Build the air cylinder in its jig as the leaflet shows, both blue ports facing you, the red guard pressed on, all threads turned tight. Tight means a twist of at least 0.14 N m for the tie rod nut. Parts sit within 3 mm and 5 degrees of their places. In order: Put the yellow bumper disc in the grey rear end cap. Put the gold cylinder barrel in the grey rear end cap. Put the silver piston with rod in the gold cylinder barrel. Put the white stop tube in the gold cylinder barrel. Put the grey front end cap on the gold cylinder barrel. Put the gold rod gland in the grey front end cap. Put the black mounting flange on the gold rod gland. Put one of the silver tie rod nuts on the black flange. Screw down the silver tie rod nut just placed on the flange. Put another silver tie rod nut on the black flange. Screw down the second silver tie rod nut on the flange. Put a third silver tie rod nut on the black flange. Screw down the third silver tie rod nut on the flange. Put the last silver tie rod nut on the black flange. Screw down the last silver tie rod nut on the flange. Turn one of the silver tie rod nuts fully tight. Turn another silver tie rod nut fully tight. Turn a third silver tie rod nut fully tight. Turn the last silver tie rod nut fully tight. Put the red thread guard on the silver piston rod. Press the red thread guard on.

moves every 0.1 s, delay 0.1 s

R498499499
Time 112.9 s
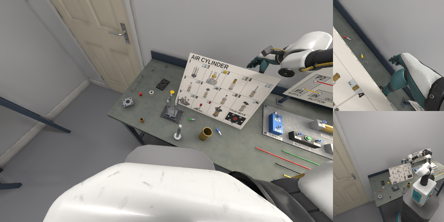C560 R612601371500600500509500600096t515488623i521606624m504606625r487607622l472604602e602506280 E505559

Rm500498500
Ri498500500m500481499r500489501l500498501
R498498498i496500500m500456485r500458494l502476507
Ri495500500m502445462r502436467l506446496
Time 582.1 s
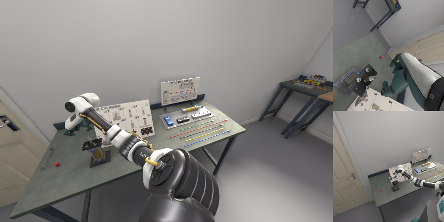C535 R379612365487596524413500451030t516515609i516576608m507544574r490541566l479540559e463600330 E426535

R512508478514512506500t501510499i501489500
R511509480514512505500t501510500i501495500
R509510485514512505500i501496500
R506512491515512505500t500502500i500499500
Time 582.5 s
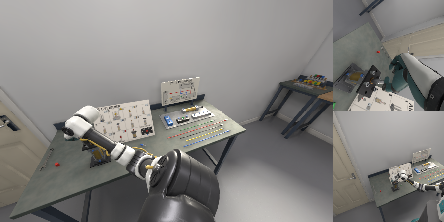C535 R383616358485588544406501467013t517527607i517566608m507544574r490541566l479540559e470614321 E426535

R503513495515512505500t499500498i501491497m500500499r500500499l500500499
R501513499515511504500t500498500i500499500m499500500r500499500l500499500
R500511501514510503500t501504498i501494498r500500499
R500509501511507502500t502515494i502489494m500500497r500500497l500500498
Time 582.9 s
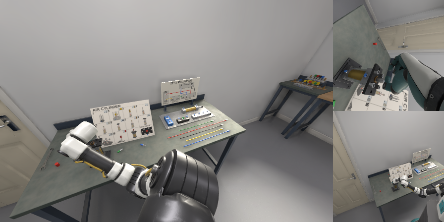C535 R384621358488577563402500482009t517528606i518561607m506544574r490540566l479539559e472623307 E426535

R500506500508505501500t500502500i499502501m500500501r499500500l500501500
Rm500500501r500500501l500500501
Rr500500502
hold
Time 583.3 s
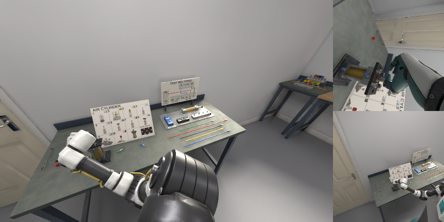C535 R384623359491571570401500488006t517532606i518562608m506544574r490540566l478539560e472626300 E426535

Ri500501500
hold
R500498499
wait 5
R500498499
hold
hold
R501499499
hold
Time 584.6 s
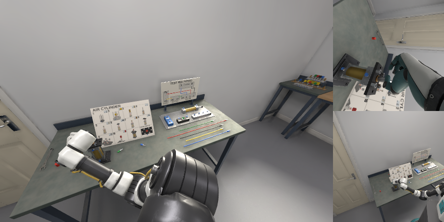C535 R384623359491571570401500488007t517531606i518563608m506544574r490540566l478539560e472626300 E426535

hold
R501503499
R501508500
R501514500
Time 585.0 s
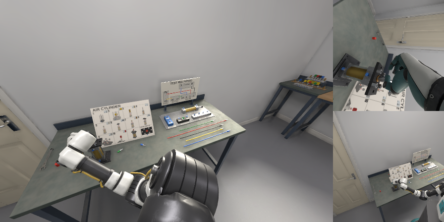C535 R384625359491571570401500488007t517531606i518563608m506544574r490540566l478539560e473626300 E426535

R501516499
R501515499
R500511499
hold
